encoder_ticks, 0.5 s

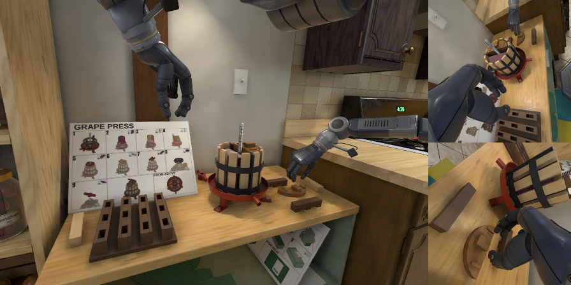R joints 77 44 -104 90 77 -53 -84, 434 -179 74, 31 -1 -95, 4 100 0, 34, tips 15 22 124, 23 71 125, 6 71 125, -10 41 66, -21 39 60. L joints 106 88 -82 113 120 -76 -54, 318 329 343, 0 0 -100, -51 86 0, 22, tips 15 -28 125, 24 -65 125, 7 -65 126, -10 -40 66, -22 -39 60. Torso joints 661. Base. Camera -131 421 383, 90 -38 -23, -38 -92 4
2924,2552,867,3075,2921,1444,1087,34,15,22,124,23,71,125,6,71,125,-10,41,66,-21,39,60,3251,3045,1119,3338,3417,1187,1438,22,15,-28,125,24,-65,125,7,-65,126,-10,-40,66,-22,-39,60,661,0,0,2048

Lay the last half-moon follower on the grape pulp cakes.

2918,2531,860,3034,2924,1458,1045,34,15,22,124,23,71,125,6,72,126,-10,41,66,-21,39,60,3250,3045,1119,3338,3417,1187,1438,22,15,-28,125,24,-66,126,7,-66,126,-10,-40,65,-21,-39,59,661,0,0,2048
